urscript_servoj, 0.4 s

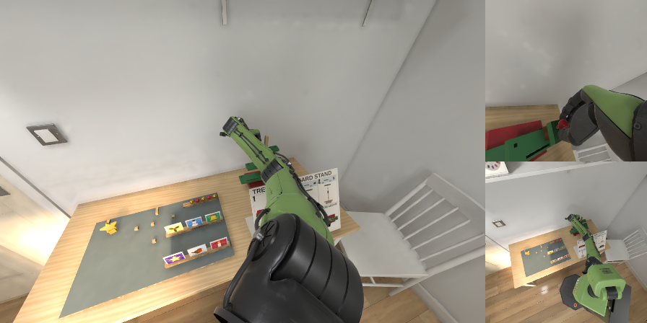R joints 29 59 65 -96 53, 385 -725 265, -31 -18 -93, 1 -98 19, 14, tips 14 31 124, 24 60 125, 7 59 125, -11 43 55. Torso joints 753. Base. Head -60 39. Camera 92 -75 740, 39 -68 -63, -87 -49 0
servoj([0.5057, 1.0342, 1.1393, -1.6836, 0.9244])
rq_move(219)
set_thumb([0.014, 0.031, 0.124])
set_index([0.024, 0.060, 0.125])
set_middle([0.007, 0.059, 0.125])
set_ring([-0.011, 0.043, 0.055])
set_torso([0.753])
set_base([0.000, 0.000, 0.0000])
set_head([-1.0530, 0.6766])

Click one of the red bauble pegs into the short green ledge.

servoj([0.4846, 1.0335, 1.1535, -1.6778, 0.9198])
rq_move(255)
set_thumb([0.016, 0.043, 0.121])
set_index([0.022, 0.053, 0.122])
set_middle([0.007, 0.054, 0.123])
set_base([0.000, 0.000, 0.0002])
set_head([-1.0515, 0.6769])
